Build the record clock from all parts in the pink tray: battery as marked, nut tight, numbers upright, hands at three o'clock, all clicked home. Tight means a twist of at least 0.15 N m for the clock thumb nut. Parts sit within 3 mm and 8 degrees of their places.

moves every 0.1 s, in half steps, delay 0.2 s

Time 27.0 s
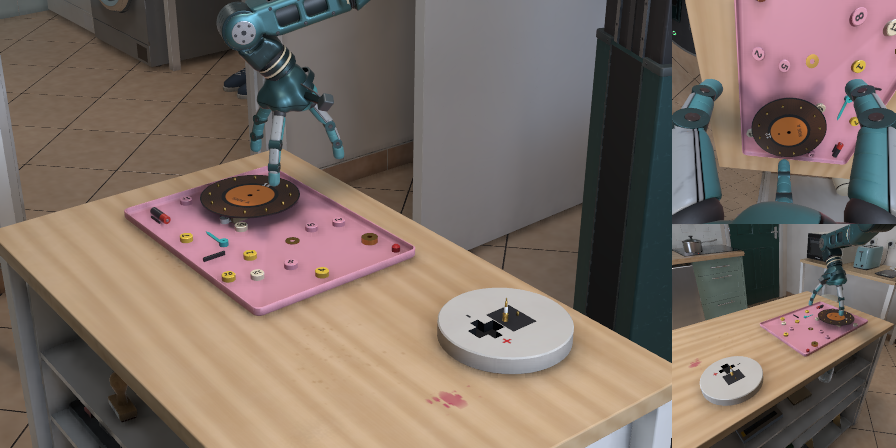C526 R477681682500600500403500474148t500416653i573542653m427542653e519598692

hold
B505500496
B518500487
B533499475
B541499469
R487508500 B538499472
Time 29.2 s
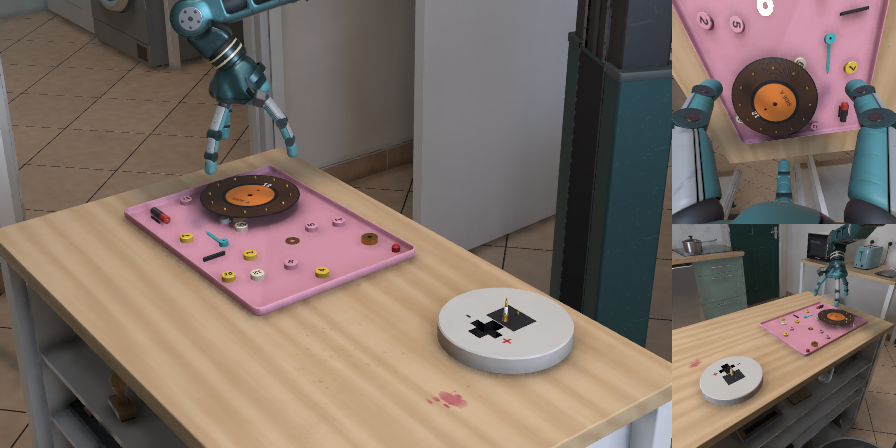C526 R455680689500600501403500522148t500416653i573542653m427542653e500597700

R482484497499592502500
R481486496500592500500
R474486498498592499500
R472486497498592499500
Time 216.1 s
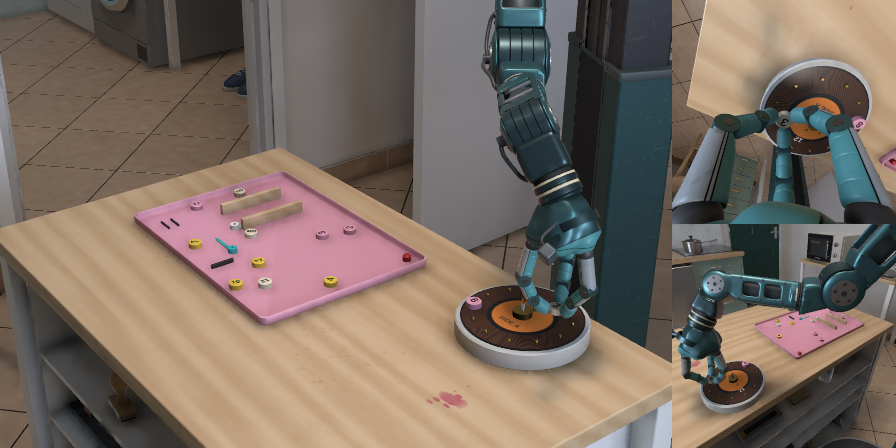C526 R572696577500600501439499579019t500483652i515509652m484509652e567631656

hold
hold
R498502499
R498506496
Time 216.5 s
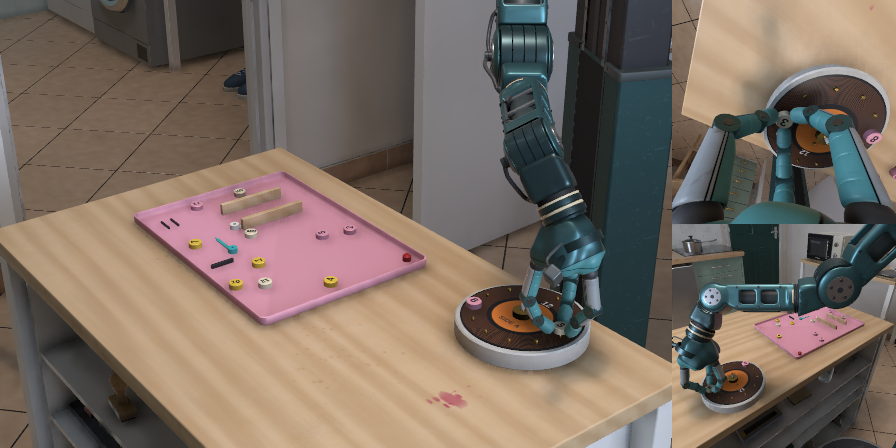C526 R572698576500600500439500579019t500483652i515509652m484509652e567630655

R498510496
R498512499
R500508500
hold
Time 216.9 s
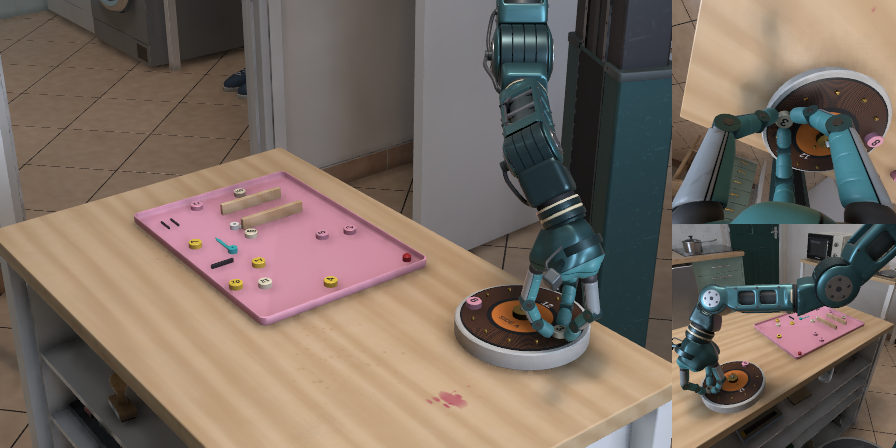C526 R572700576500600500439500579019t500483652i515509652m484509652e567630654

hold
Rt500502500i497499499
Rt500501500i499500500m501499500
R500498500t500499500i501500500m499500500
R500496500i501501500m499501500
R500486500t500498500i502501500m498501500
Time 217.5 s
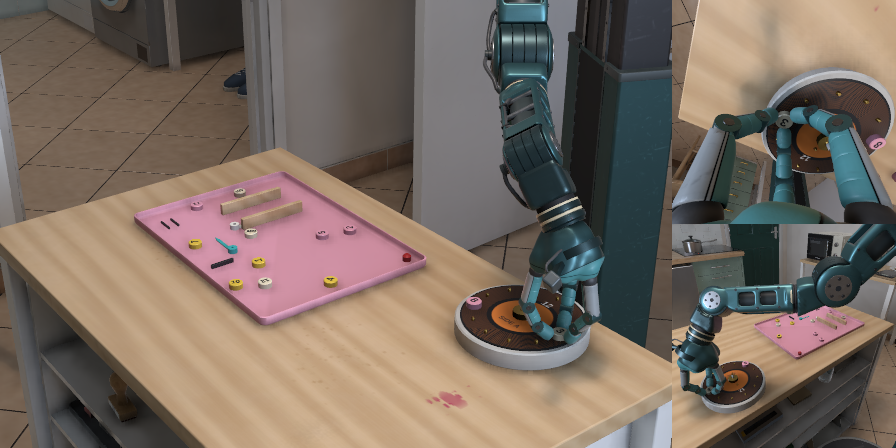C526 R572700576500600500439500579019t500483652i516509652m484509652e567630654

R499474502t500497500i502501500m498501500
R489454505500504500500t500494500i505503500m495503500
R473442513500508500500t500491500i508504500m493504500
R437450528500514500500t500492500
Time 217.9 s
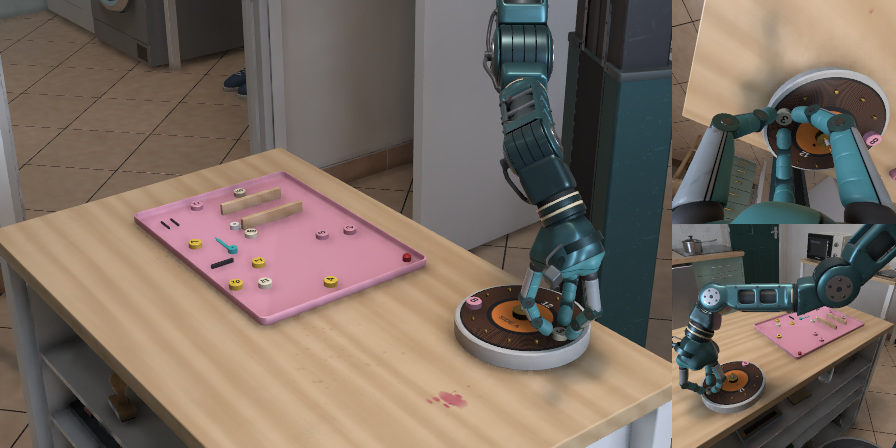C526 R572697576500600500439500579024t500480652i518510652m482510652e566631655

R398470544500516500500m496502500
R377488553500518500500
R371492554500520500500
R373492555502520501500
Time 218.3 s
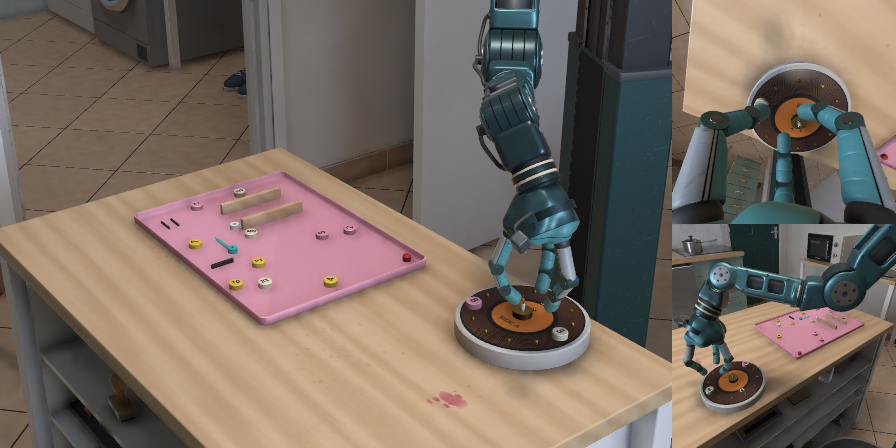C526 R560688581500600500446500584040t500471652i524514652m476514652e562634661

R374492554502520501500
R377492553502520501500
R374492554500520500500
R374492554500520500500
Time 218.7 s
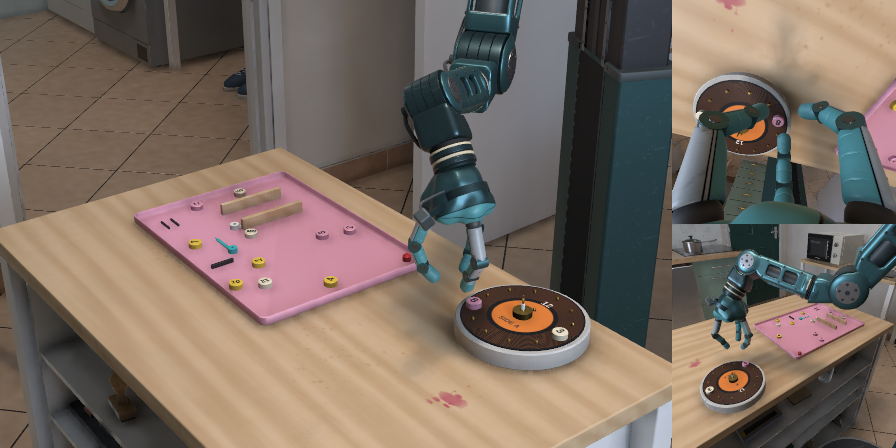C526 R531686593500600500460500591041t500471652i525514652m475514652e551637669

R374492554502520501500
R374492554502518501500
R375490552500518500500
R375492552500520500500
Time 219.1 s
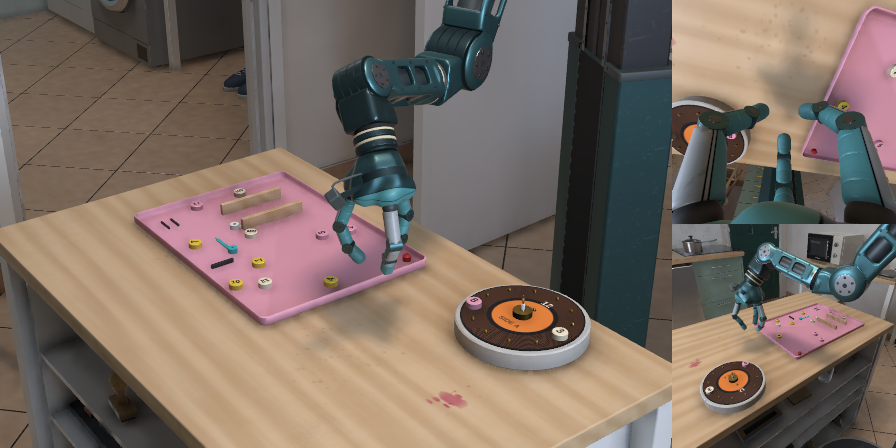C526 R505685604500600500473500596041t500471652i525514652m475514652e540635672

R374492554502520501500
R374492554502520501500
R377490553500520503500
R388492547499518502500
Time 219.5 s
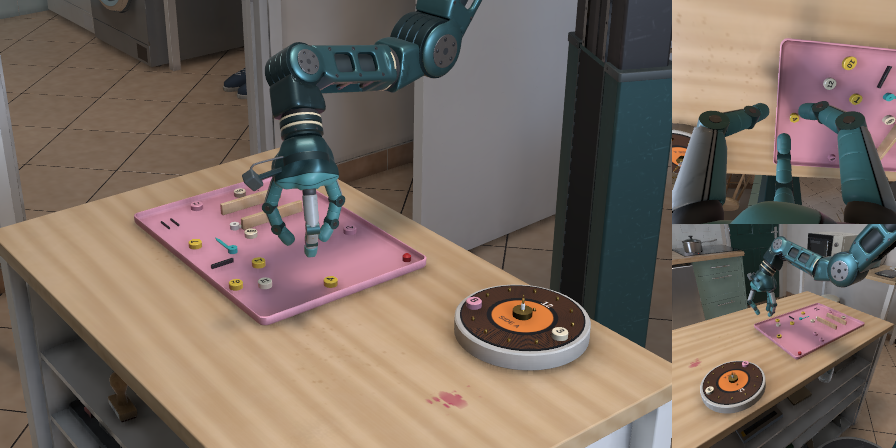C526 R479683615501600500486500599041t500471652i525514652m475514652e526628674

R409494540500514500500
R446496523
hold
R500500500500500503500
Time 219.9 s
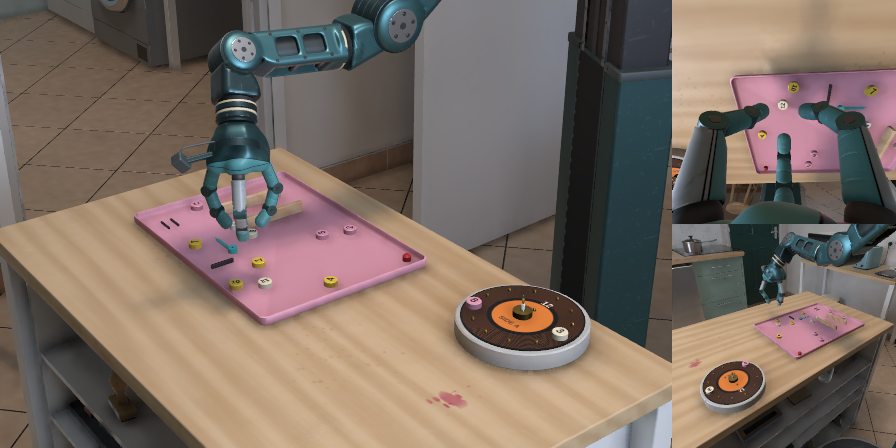C526 R458682624501600500498500600041t500471652i525514652m475514652e514617675

hold
hold
hold
hold
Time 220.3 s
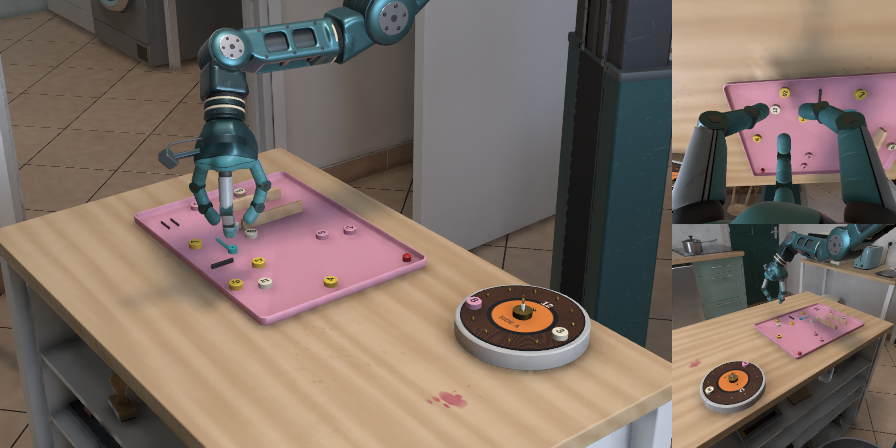C526 R457681625500600500498500600041t500471652i525514652m475514652e514618675

R500504500
R500516500e500516500
R500532500e500534500
R500548500e500546500
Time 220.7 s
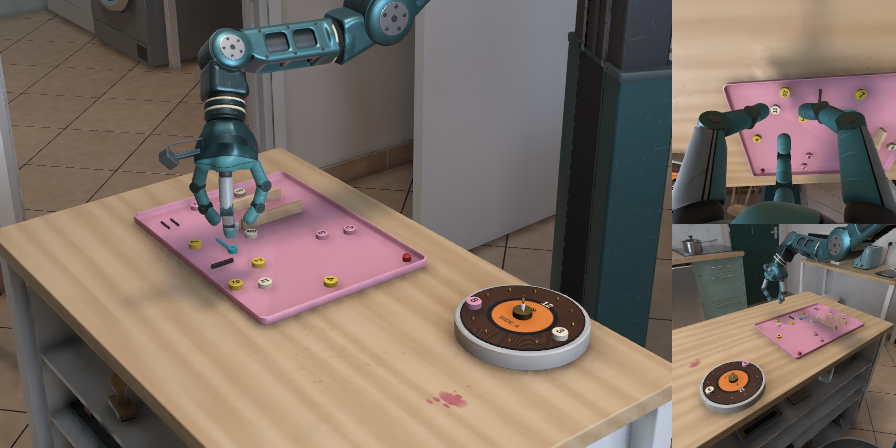C526 R457682625500600500498500600041t500471652i525514652m475514652e514618675

R500556500e498544499
R500550500e498542499
R500542500e500542500
R500540500e500542500
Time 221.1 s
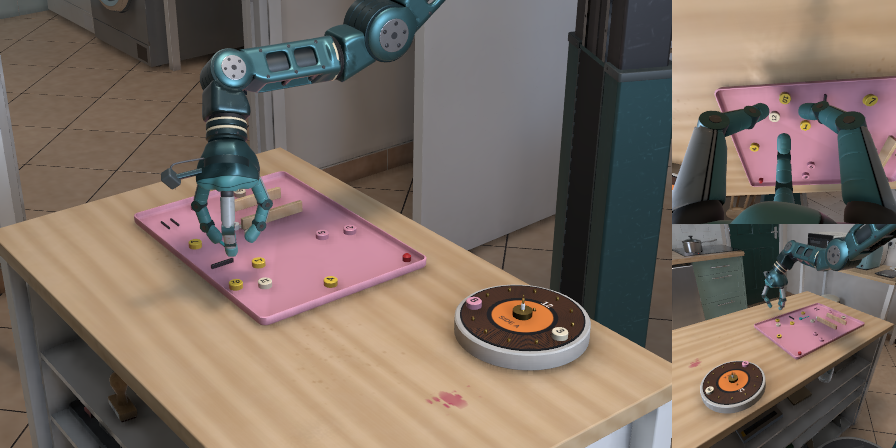C526 R457692625500600500498500600041t500471652i525514652m475514652e514628675

R500542500e500542500
R500532500e500544500
Re502532501
hold
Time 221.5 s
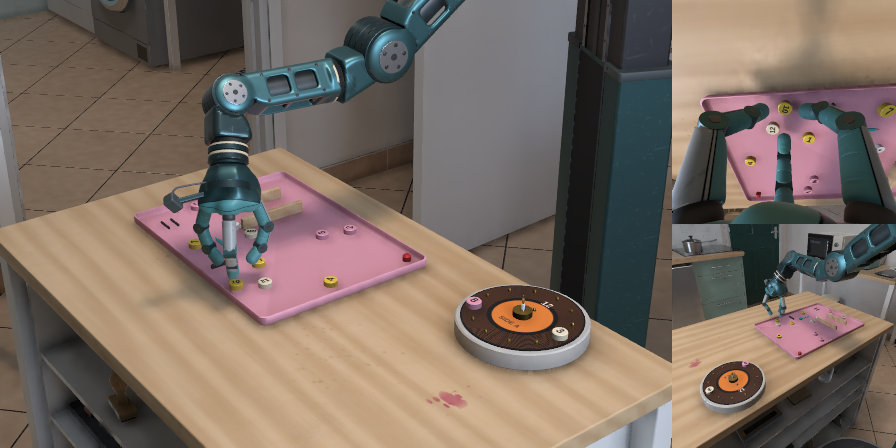C526 R457701625500600500498500600041t500471652i525514652m475514652e514636675

hold
hold
R500502500
R500504500t500502500i498499500m502499500
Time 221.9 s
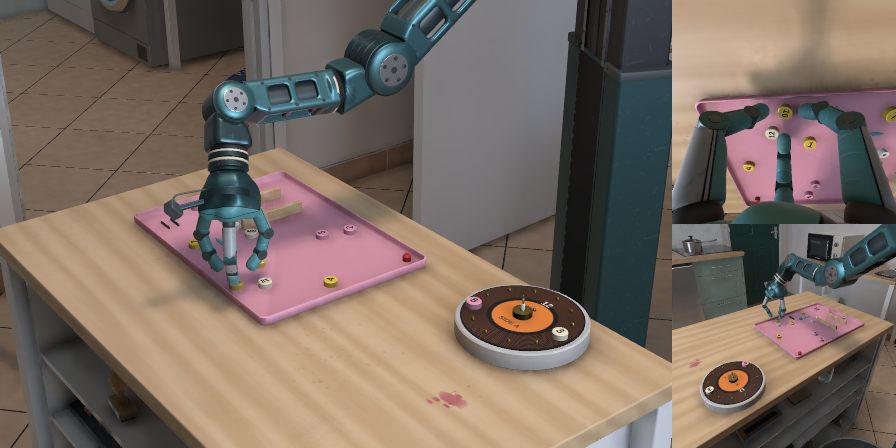C526 R457701625500600500498500600041t500471652i525514652m475514652e514638675

R500512503t500505500i496498500m504498500
R502520507
R504524505t500505500i496498500m504498500
R502522501t500505500i496498500m504498500
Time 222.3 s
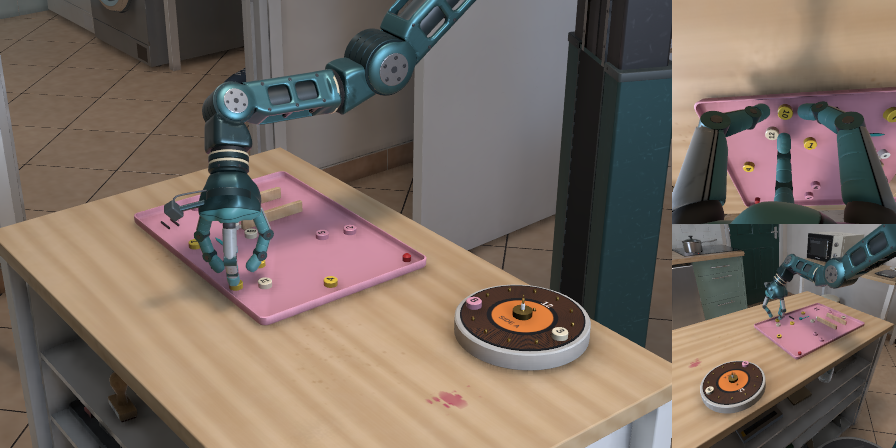C526 R457703625500600500498500600036t500474652i523513652m477513652e514638675

R500520500t500505500i496498500m504498500
R500516500t500505500i496498500m504498500
R500514500t500505500i496498500m504498500
R502516501t500504500i496498500m504498500
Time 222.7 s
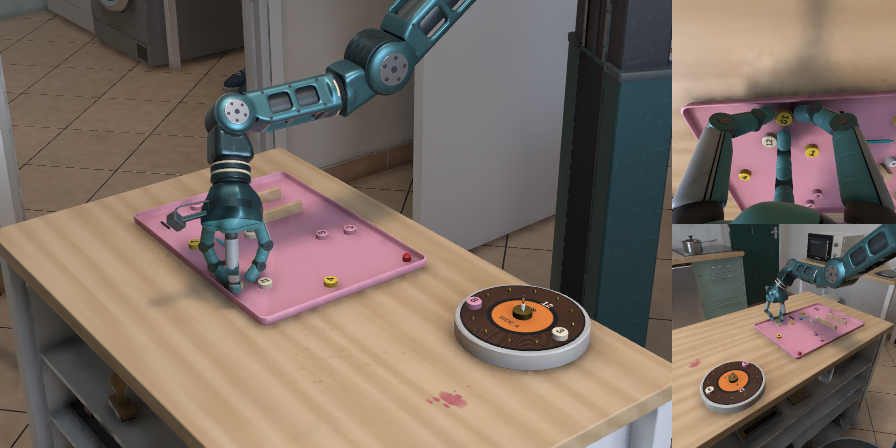C526 R458707626500600500498500600025t500480652i518511652m482511652e514638675

Rt500502500i499499500m504498500
Rt500501500m500500501
Rt500503498i496497498m503498498
hold
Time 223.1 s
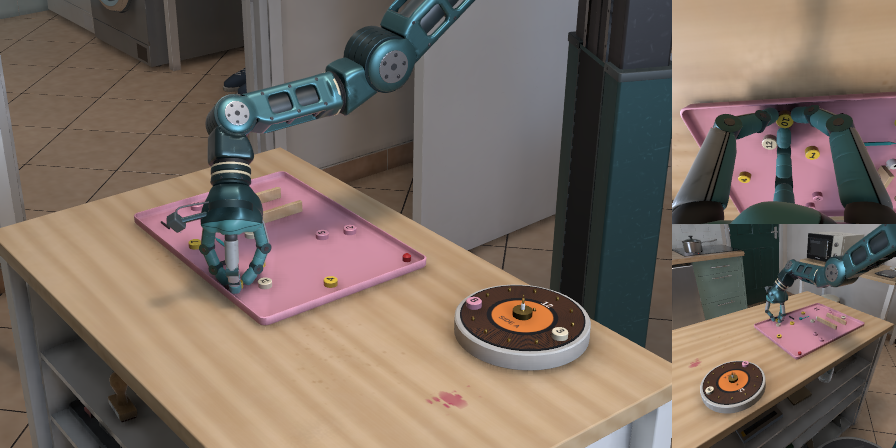C526 R457707625499600499498501600019t500483653i516509652m485509652e513637675

hold
hold
hold
R503504502
R502492501500500500500
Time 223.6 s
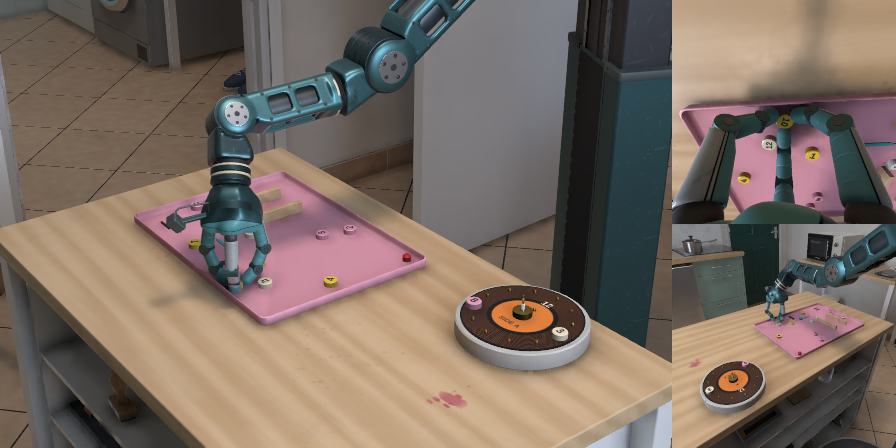C526 R457707625499600499498501600018t500484652i516509652m485509651e513637675

R502474501493498510500
R503456502485492521500
R508452506484464528500
R506454505492432531500
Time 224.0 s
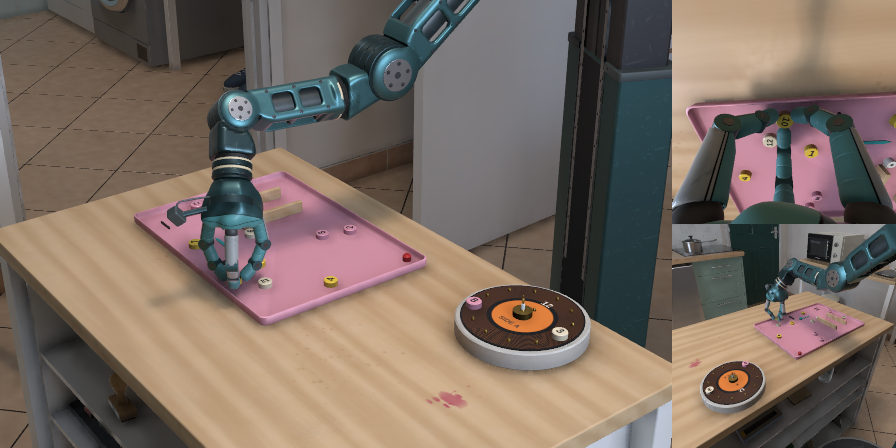C526 R457703625493600495496505600019t500484652i516509652m485509651e519644678

R504458501500414534500
R508462499504410535500
R516464499507410538500
R521466498510412540500
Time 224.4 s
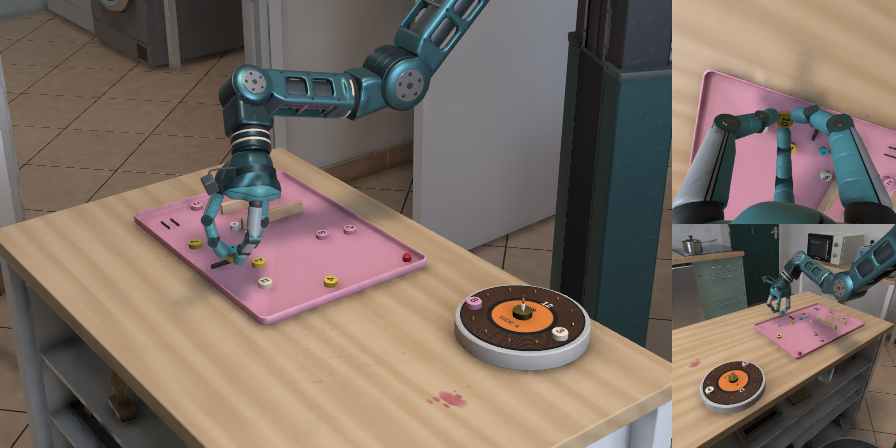C526 R458695626477596484451503587019t500484652i516509652m485509651e521647681

R530470497510416547500
R532474496510420554500
R538484496512424558500
R539488494515426561500
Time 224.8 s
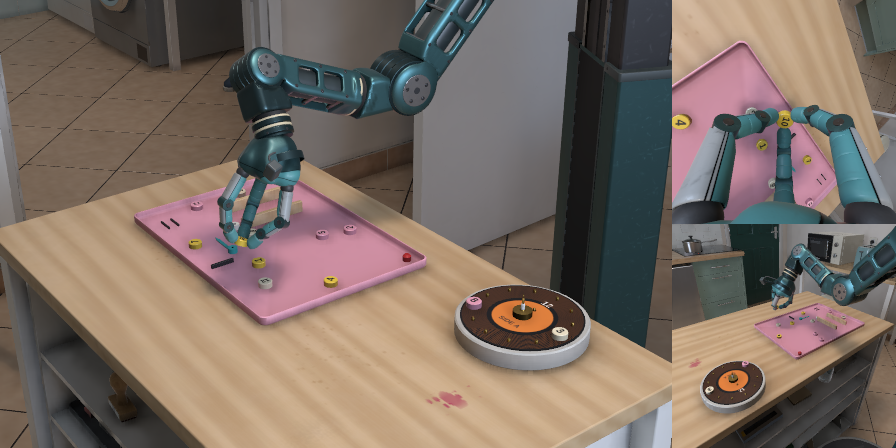C526 R463687625459586469412471537019t500484652i516509652m485509651e526651681

R542494494519428561500
R544496495523430564500
R546498494528432563500
R548498493537432562500
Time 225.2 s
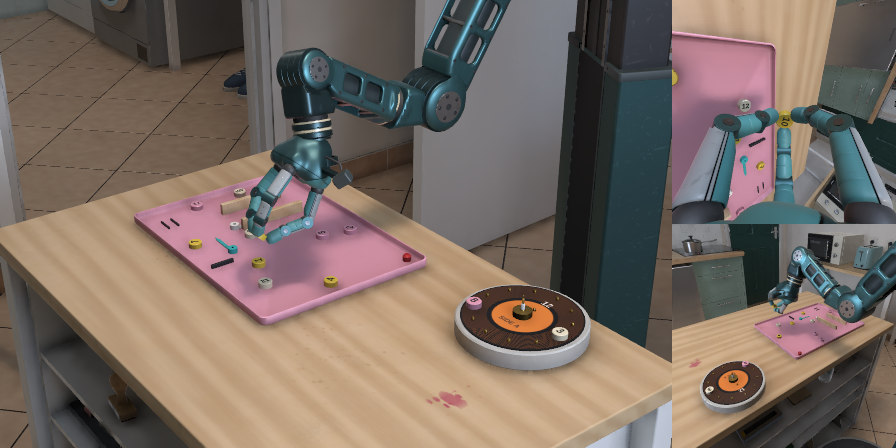C526 R471685623445569454427433487019t500484652i516509652m485509651e539659684

R549498491543432556500
R552500491550434550500
R553500489555434543500
R555502489560432537500
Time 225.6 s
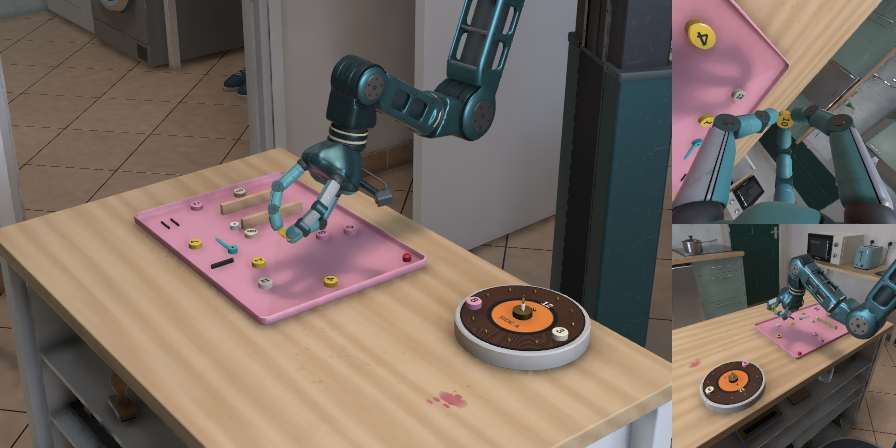C526 R481684622444561445475423441019t500484652i516509652m485509651e551664686

R555502489563430529500
R555502489565430520500
R557504487565428513500
R558506485565426506500
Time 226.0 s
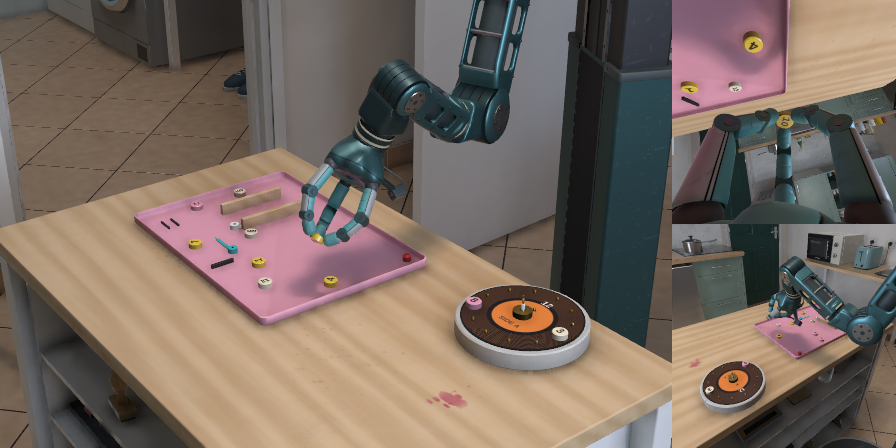C526 R492685620454571447520451415019t500484652i516509652m485509651e555664685

R561508485563424499500
R563508485559424494500
R568510485558422488500
R572510483556422484500i496497498
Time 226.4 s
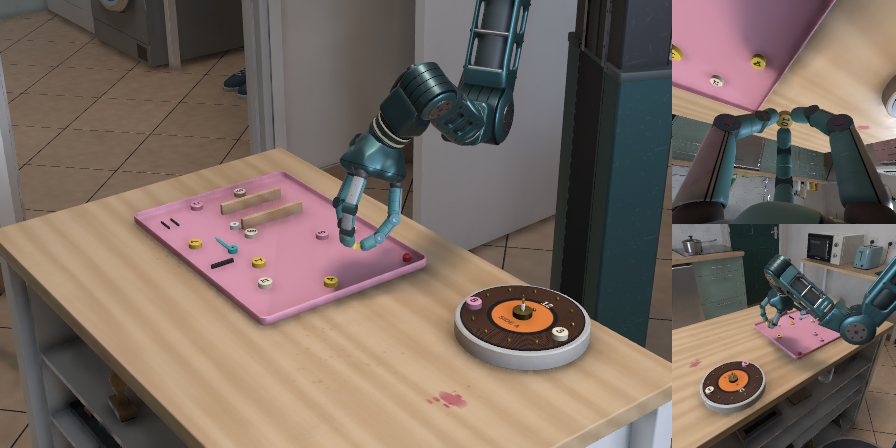C526 R504687617475590465565489425019t500484652i516509652m485509651e556662678

R580510482549418484500
R593508481538416486500
R613506479523414492500
R628502478510414497500
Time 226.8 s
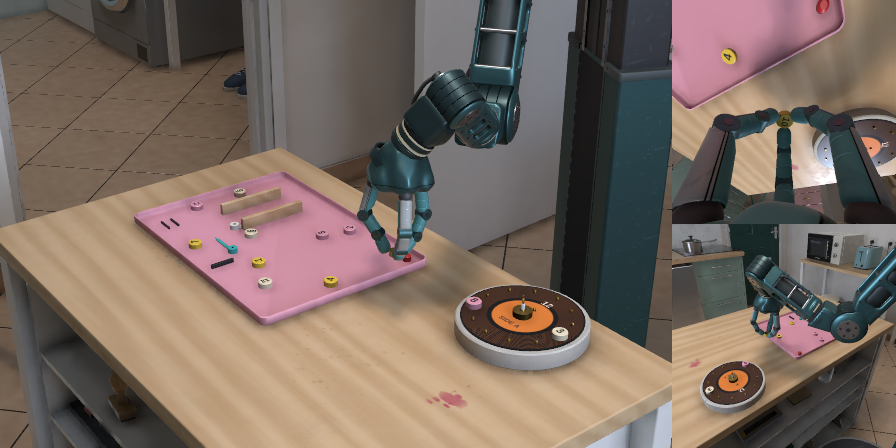C526 R520689614496600494595502470018t500484652i516509652m485509651e558659670

R637500479501424498500
R635502478498436499500
R607530482498456499500
R567560487498476499500
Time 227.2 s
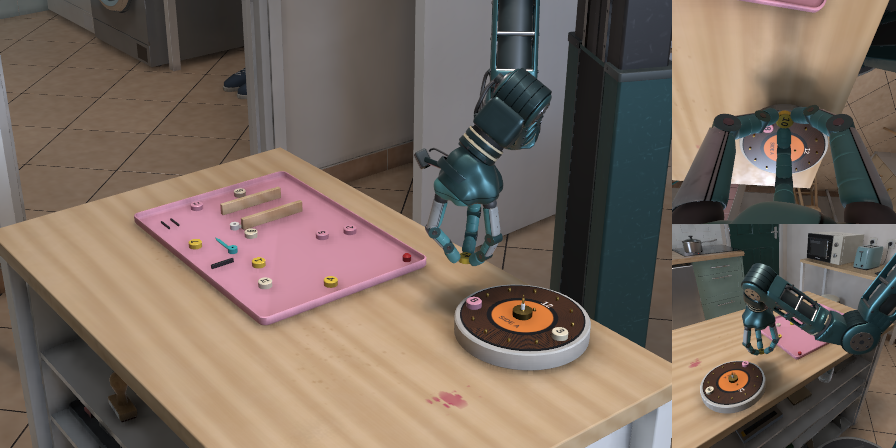C526 R547689610500600500597500526018t500484652i516509652m485509651e567661673

R529556494500490497500
R508528499
hold
hold
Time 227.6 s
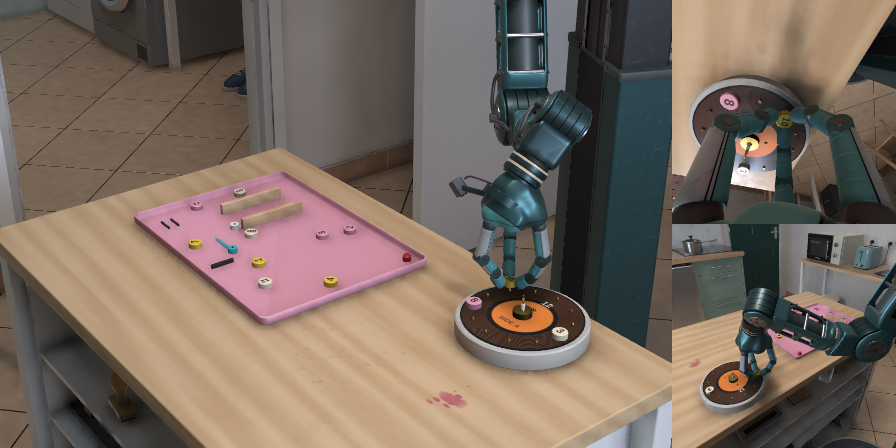C526 R559698608500600500591500542018t500484652i516509652m485509651e573663677

R500500500500504500500
R498504499
R498508499
R498512499500502500500
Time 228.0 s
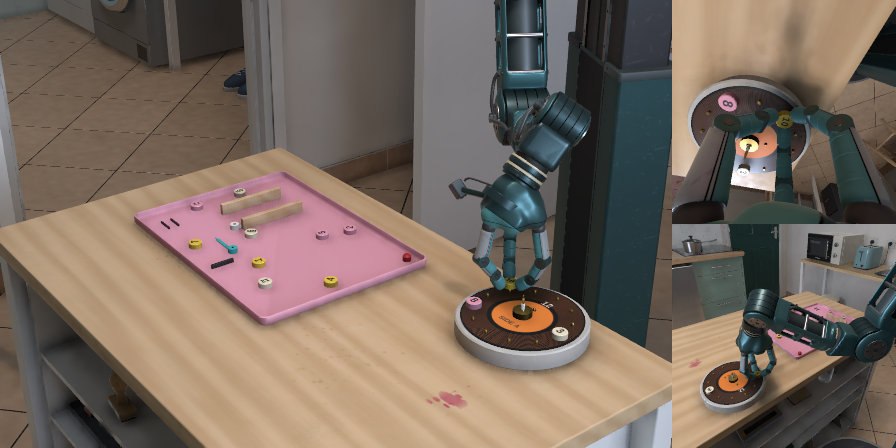C526 R559699608500600500591500541018t500484652i516509652m485509651e573663677

hold
hold
R500500500
hold
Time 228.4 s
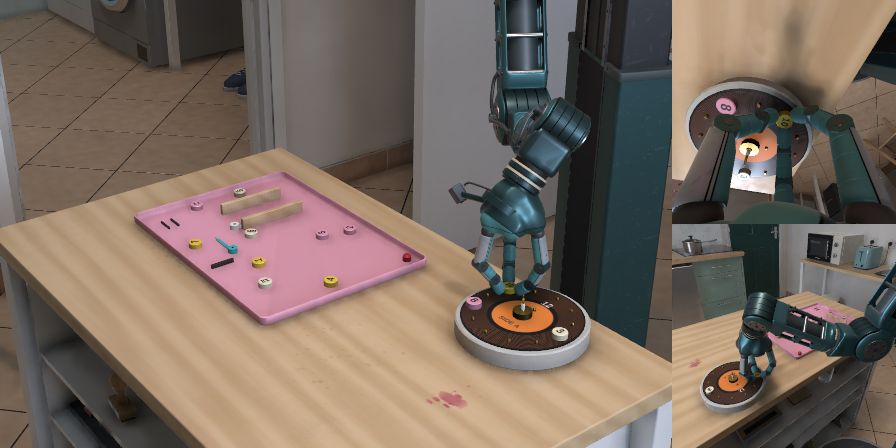C526 R559700608500600500592500540018t500484652i516509652m485509651e572663677

Rt500502500i497497499m502499500
Rt500501500i499499500m501500500
R500498500t500499500i501500500m499500500
Ri501501500
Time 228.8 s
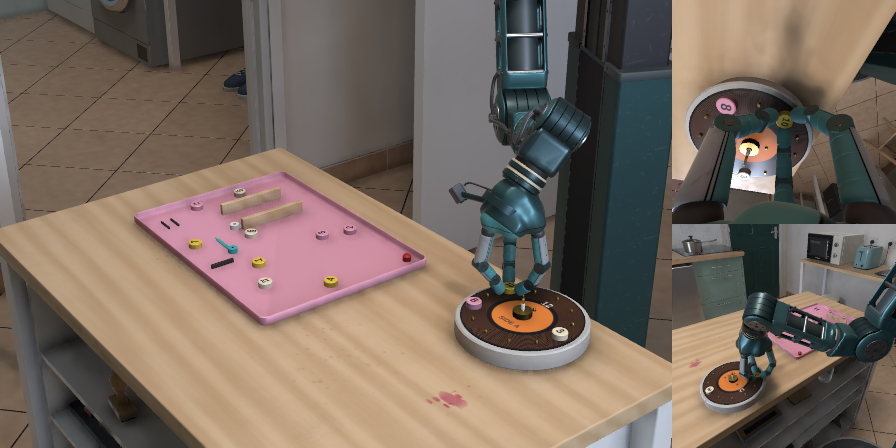C526 R559700608500600500592500540019t500483652i516509652m484509652e572663677

R500496500t500498500i502501500m498501500
R500486500t500497500i502501500m498501500
R500478500t500493500i505503500m495503500
R500482500t500491500i507504500m493504500
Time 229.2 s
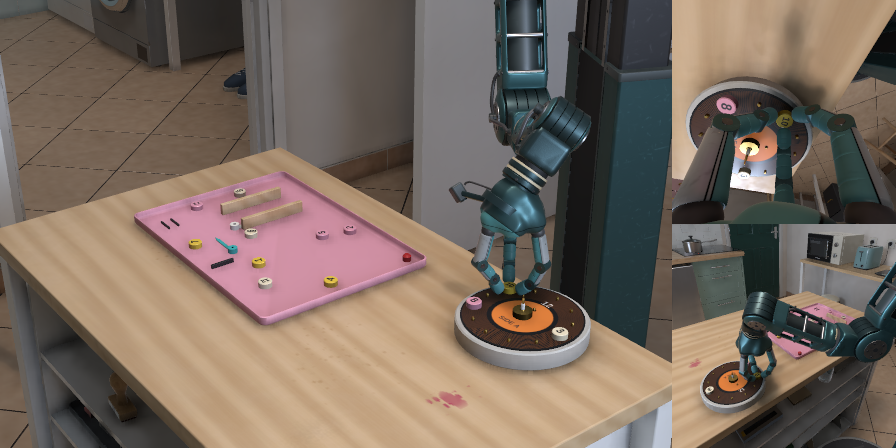C526 R559699608500600500592500540023t500481652i518510652m483510652e573663677

Rt500492500m493504500
hold
Ri502501500
hold
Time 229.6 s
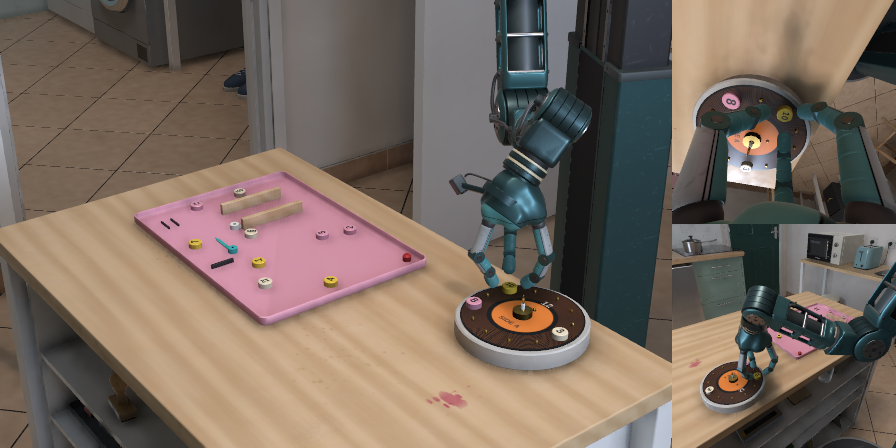C526 R559697608500600500592500540040t500472652i524514652m476514652e573663676

R500492500e500492500
R500478500e500480500
R500464500e500466500
R500452500e500458500
R500448500e501454498
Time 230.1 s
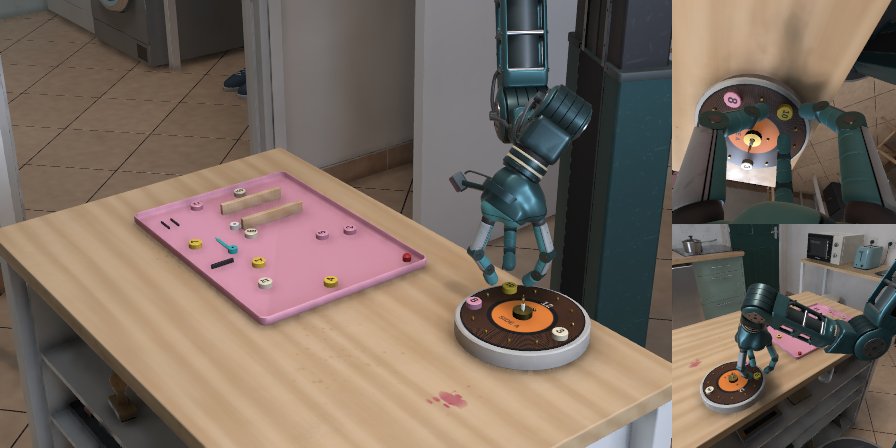C526 R559694607500600500592500540042t500471652i525515652m475514652e573659676

R500448500e501454498
R500456503e500456500
R500458500e499456502
R500458500e499456502
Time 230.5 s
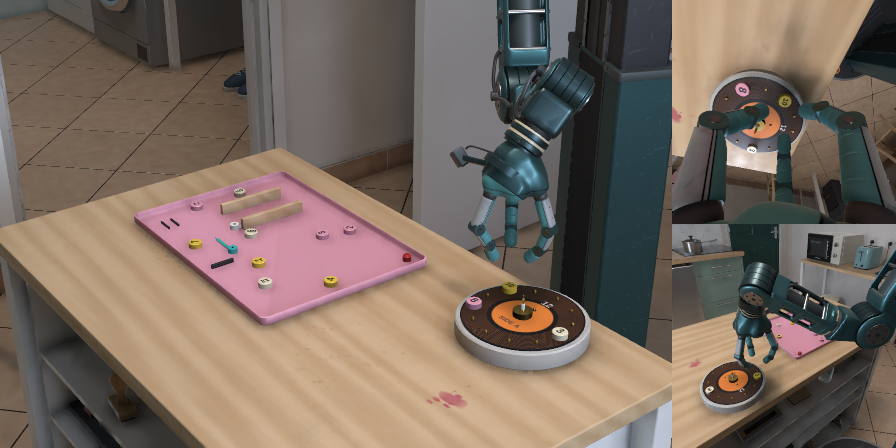C526 R559683607500600500592500540042t500471652i525515652m475514652e573650676

R500456500e500456500
R499456502e500456500
R500456500e500456500
R500460500e500456503
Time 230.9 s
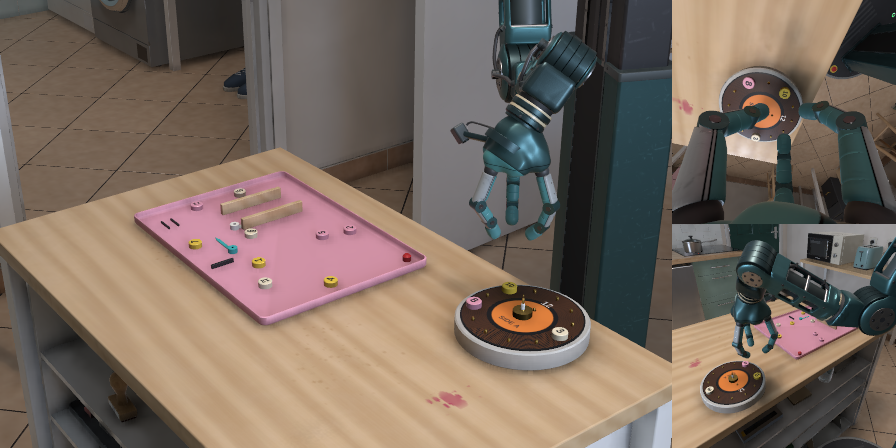C526 R559675608500600500592500540042t500471652i525515652m475514652e573641676

R500468500e501458506
Re499474504
hold
R500500500
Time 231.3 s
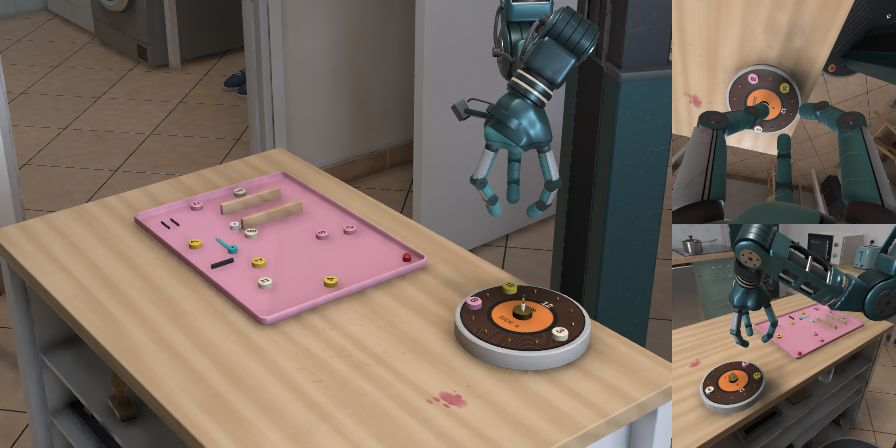C526 R559667608500600500592500540042t500471652i525515652m475514652e573633676

hold
hold
R468514536500512500500
R434530573500524500500
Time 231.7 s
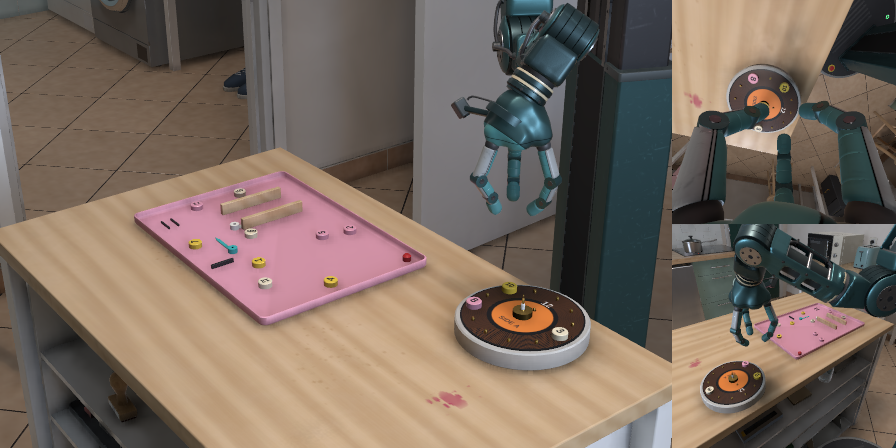C526 R559667608500600500592500540042t500471652i525515652m475514652e573633676

R415540596500536500500
R415538596500542500500
R416538594500550500500
R418540591502556501500
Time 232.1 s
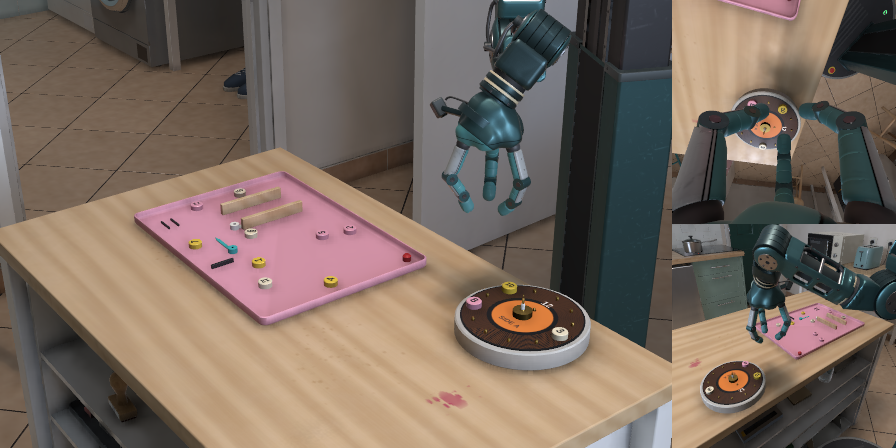C526 R549672619500600500597500526042t500471652i525515652m475515652e570636686

R419540590502566501500
R418540591502574501500
R418538591502582501500
R420536588502586501500
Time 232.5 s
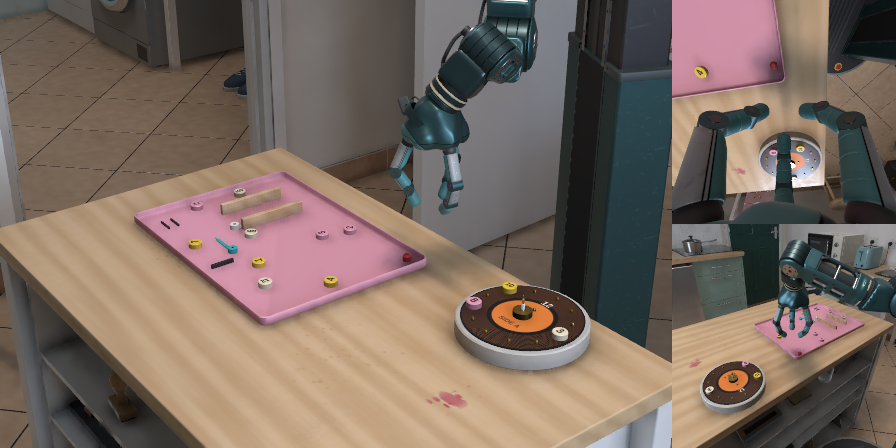C526 R532680638501600499599499487042t500471652i525515652m475515652e568638697

R424534583502588501500
R429534577502590501500
R433532570500590503500
R441534563499586504500
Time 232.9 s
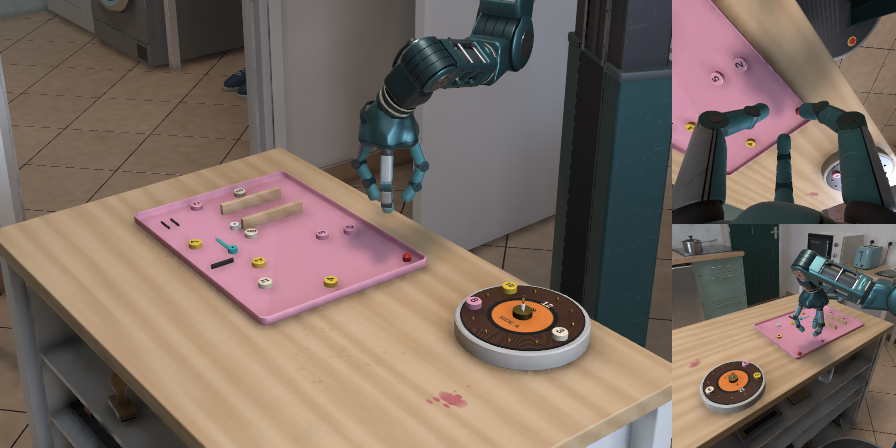C526 R514689658501600499569499428042t500471652i525515652m475515652e564638698

R460548545500568503500
R477560525504546498500
R490544510502522497500
R496518502501508498500
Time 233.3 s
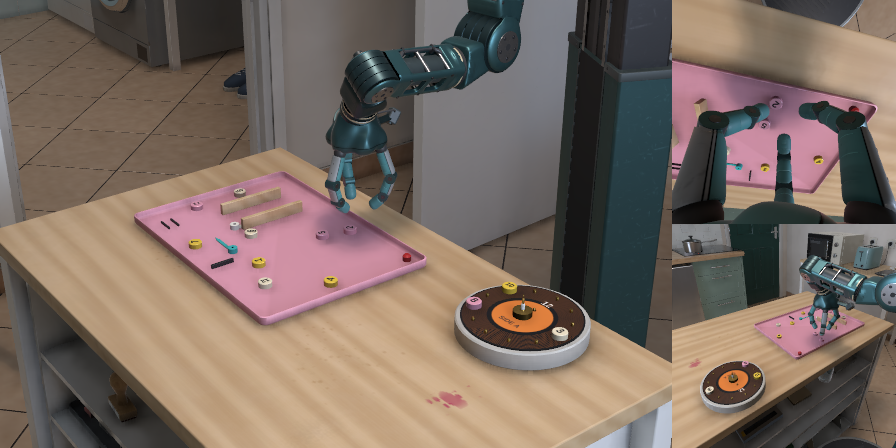C526 R504696669499600498525499403042t500471652i525515652m475515652e558637697

hold
hold
hold
hold
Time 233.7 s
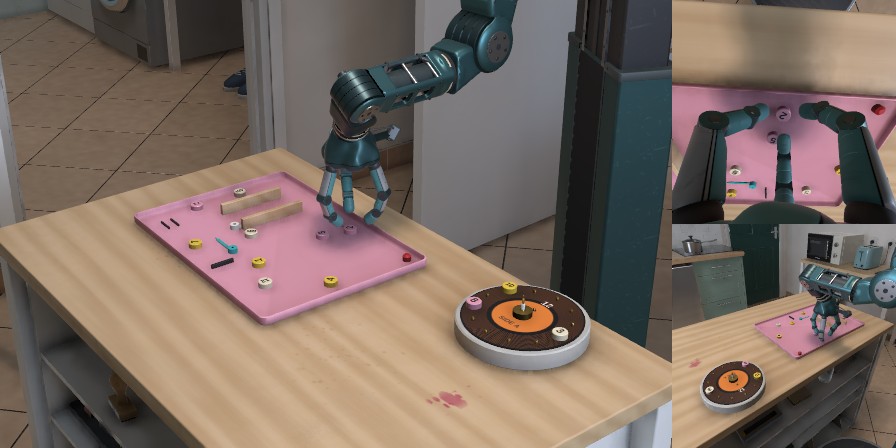C526 R503702670500600500515500401042t500471652i525515652m475515652e556636695

R496508499t500504500i496498500m503498500
R494518498500498500500
R494522498t500504500i496498500
R498522499t500504500i496498500m503498500
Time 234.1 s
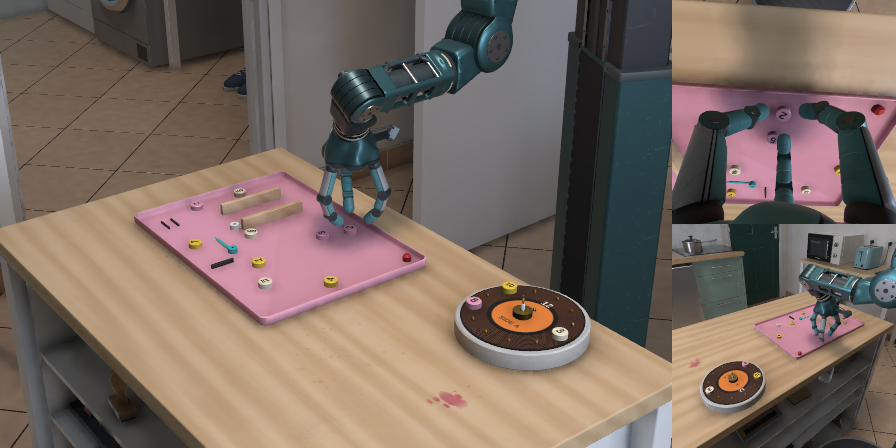C526 R502702670500600500515500401040t500472652i525514652m475514652e555636695

R500518500t500504500i496498500m503498500
R500516500t500504500i496498500m503498500
R500514500t500504500i496498500m503498500
R500514500t500504500i496498500m503498500
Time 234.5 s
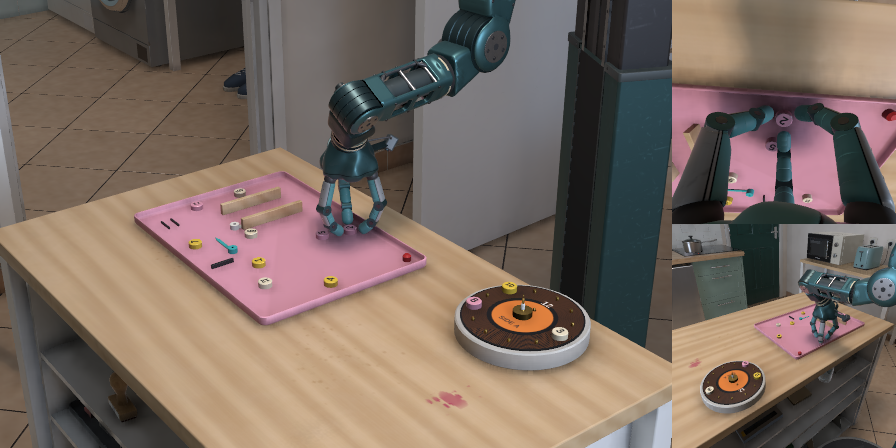C526 R502707670500600500516500401029t500478652i519511652m480512652e554636694

Rt500504501m503498501
R500514500i497498501m503498501
Rt500504501i497498501m503498501
Rt500499500i501500500m504498500
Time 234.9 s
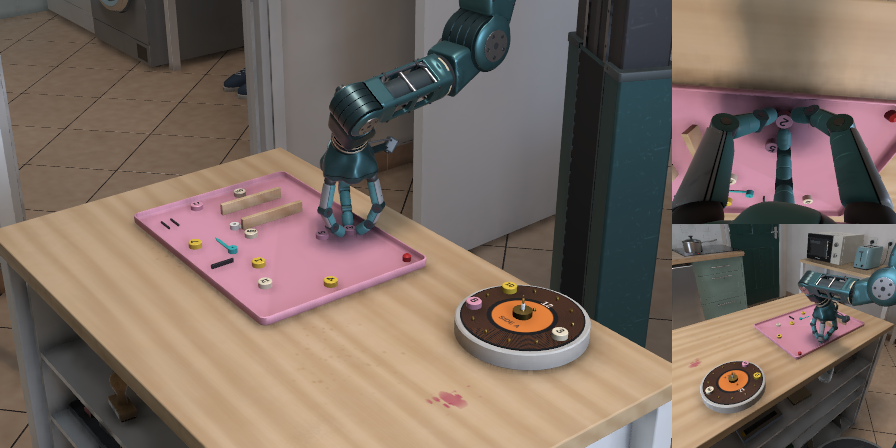C526 R501707670500600500516500401021t500482652i516509652m483510652e554636693

Rt500503498i496498498m504498498
hold
hold
hold
